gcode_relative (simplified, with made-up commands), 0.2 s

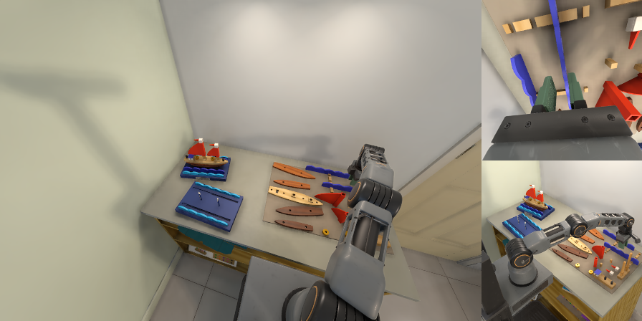R 662 -233 894, 0 -10 -100, -100 -3 1, 24. Base. Camera 18 188 1556, 67 19 -71, 27 -96 0

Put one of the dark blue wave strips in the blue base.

G91 G1 X0.3 Y-2.2 Z-1.6 A0.0 B-0.2 C-0.6 S23.6
